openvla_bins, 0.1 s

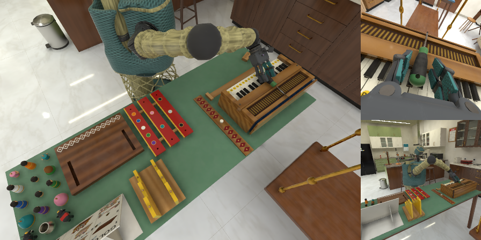R 479 -239 964, 48 86 18, -81 51 -28, 52. Base. Camera 890, -1 -49 -87

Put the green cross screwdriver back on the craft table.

129 128 127 140 121 132 117 128 128 128
